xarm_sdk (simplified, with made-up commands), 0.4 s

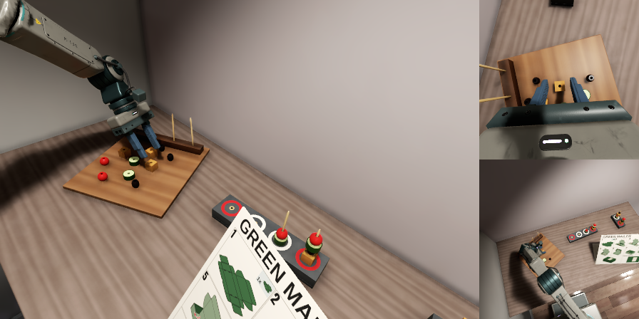R 665 111 86, 14 -48 -87, -96 -29 0, 43. Base. Camera 363 -480 547, 61 51 -61, 68 -72 8
arm.set_servo_cartesian([665.1, 110.8, 85.6, 179.9, -29.9, -73.2])
arm.set_gripper_position(336)
base.move(0.0, 0.0, 0.0)

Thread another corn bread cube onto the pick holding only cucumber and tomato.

arm.set_servo_cartesian([665.4, 112.0, 81.5, 179.9, -29.8, -73.2])
